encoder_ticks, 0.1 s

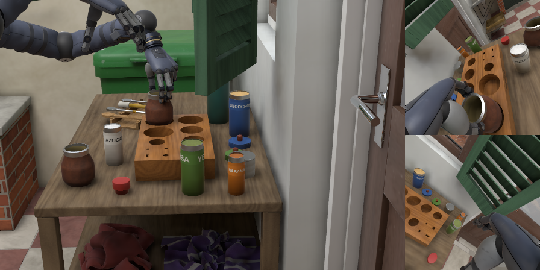R joints 110 40 -77 114 79 -97 72, 495 -119 1082, 0 0 -100, 100 0 0, 96, tips 15 -12 123, 21 106 124, 4 106 125, -13 107 122, -28 104 102. L joints 55 49 -42 92 86 -77 -30, 567 238 864, 0 0 -100, -49 87 0, 50, tips 15 -14 124, 24 -79 125, 6 -79 125, -10 -43 56, -22 -42 51. Torso joints 585. Base. Camera 660 -1322 1321, 2 94 -35, 100 -3 -1
3305,2500,1167,3340,2948,948,2865,96,15,-12,123,21,106,124,4,106,125,-13,107,122,-28,104,102,2668,2608,1570,3097,3024,1175,1708,50,15,-14,124,24,-79,125,6,-79,125,-10,-43,56,-22,-42,51,585,0,0,2048

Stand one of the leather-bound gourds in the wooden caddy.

3305,2500,1167,3341,2948,948,2866,96,15,-12,123,21,106,124,4,106,125,-13,107,122,-28,104,102,2660,2609,1569,3099,3021,1181,1706,35,16,-36,121,23,-68,124,6,-68,122,-10,-43,56,-22,-41,51,585,0,0,2048
